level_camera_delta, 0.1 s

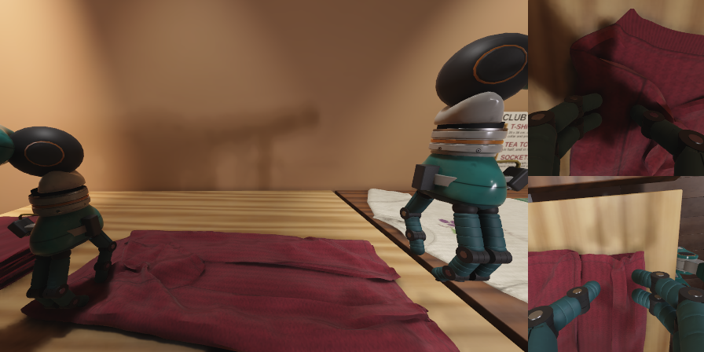R 241 172 216, 0 100 0, -1 0 -100, 33, tips 0 -25 146, 12 24 147, -12 24 147. L -310 262 254, 0 100 0, 0 0 100, 29, tips 0 24 145, 12 -23 146, -12 -23 146. Base. Head 0 14. Camera 288, 0 24 97, 100 0 0

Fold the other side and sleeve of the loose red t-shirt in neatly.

R500500500500500500501t500500501i500500500m500500500 L500500498500500500496t500496500i500504500m500504500 B500500500 E500499
